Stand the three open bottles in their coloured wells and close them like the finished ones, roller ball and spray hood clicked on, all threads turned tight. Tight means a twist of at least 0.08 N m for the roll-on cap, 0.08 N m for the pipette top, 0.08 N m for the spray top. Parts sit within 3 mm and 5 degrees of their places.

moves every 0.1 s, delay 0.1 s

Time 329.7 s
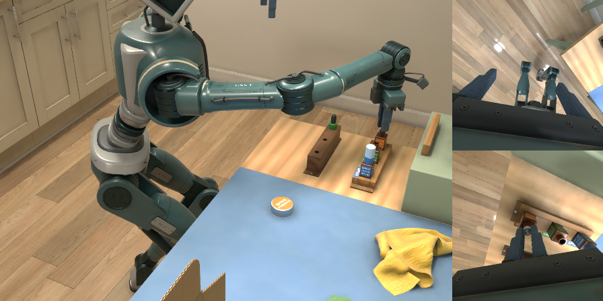C533 R612700583502600501515501401014e545656547 L535650676500600499514499401110e480611725

R500509500
R500504500
R500502500
hold
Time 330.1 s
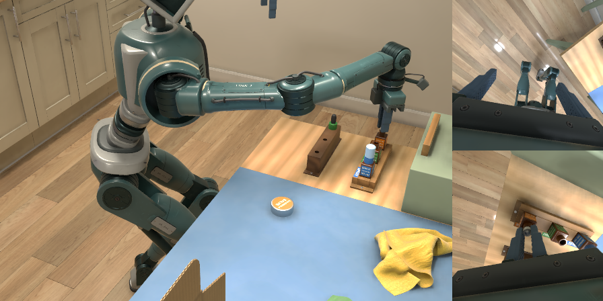C533 R612701583501600501515501401014e545657548 L536650676500600499514500401110e480611725

hold
R500502500500500500511
hold
hold
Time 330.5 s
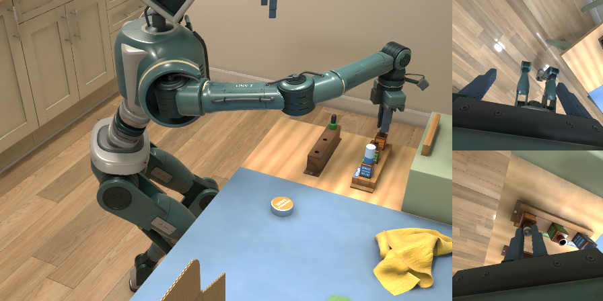C533 R612701583501600501515501401020e545657548 L536650676500600499514500401110e480611725

hold
R500497501
R500491501
R501487500
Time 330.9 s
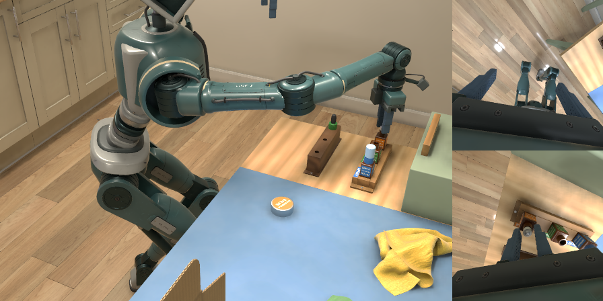C533 R612701583500600501515501401024e545657548 L536650676500600500514500401110e480611725

R502485499
R501489499500500500475
hold
hold
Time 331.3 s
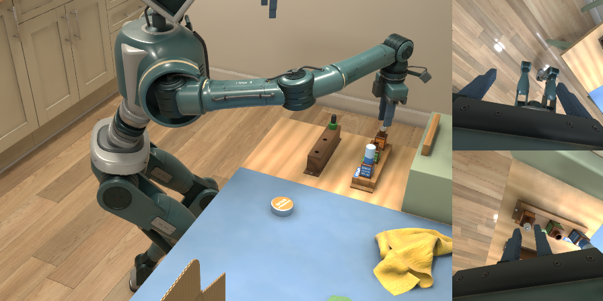C533 R612695583501600501515501401019e545654549 L536650676500600500514500401110e480611725

hold
hold
hold
R501503500
